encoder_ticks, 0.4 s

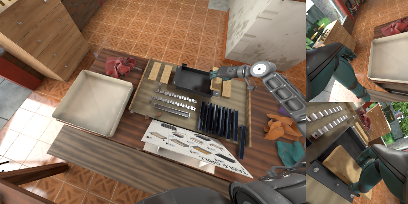R joints -13 71 9 95 95 -52 -71, 497 -512 969, 29 -19 -94, 54 84 -1, 51, tips 16 14 124, 24 80 125, 6 80 125, -10 43 56. L joints 1 66 37 120 72 -98 15, 422 476 1227, 0 0 -100, -100 0 0, 96, tips 15 12 123, 21 -106 124, 4 -106 125, -13 -107 122. Torso joints 503. Base. Head -15 68. Camera 215 -15 1562, 36 -10 -93, -26 -97 0
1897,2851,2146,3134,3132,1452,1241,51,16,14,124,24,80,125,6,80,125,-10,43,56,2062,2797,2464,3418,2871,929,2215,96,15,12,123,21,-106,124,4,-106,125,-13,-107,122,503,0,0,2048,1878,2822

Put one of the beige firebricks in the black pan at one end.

2178,2781,1886,3162,2968,1443,1410,36,17,42,118,23,65,123,6,65,122,-10,42,56,2062,2796,2465,3418,2871,929,2215,96,15,12,123,21,-106,124,4,-106,125,-13,-107,122,503,0,0,2048,1878,2821
